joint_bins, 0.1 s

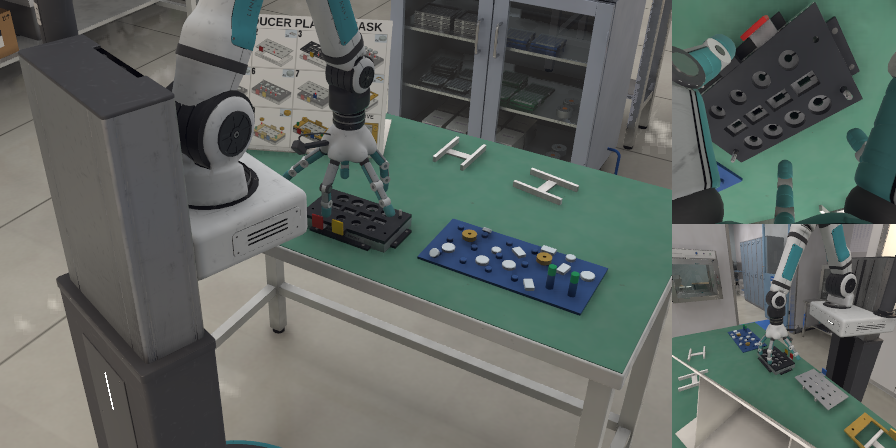R joints -14 22 136 3 23 -7, 402 90 65, -2 1 -100, 95 32 -2, 135, tips 0 -73 148, 115 -37 126, 44 63 147, -44 63 147, -115 -37 127. Torso joints 715. Base. Camera -474 -977 919, 52 65 -56, 78 -63 -1

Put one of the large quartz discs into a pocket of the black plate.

128 127 128 128 129 128 220 128 128 128 127 128 129 128 128 128 128 127 127 129 128 129 128 128 128 128
